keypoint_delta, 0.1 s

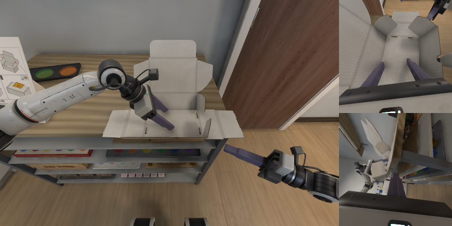R 213 447 220, -86 12 50, 14 99 1, 0. L -8 402 331, 53 84 14, 26 0 -97, 82. Base. Head 0 49. Camera 1242, 0 75 66, 100 0 0

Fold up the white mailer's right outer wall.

R485504526499496501501505501 L501515501497503498497504498 B500500500 E501499
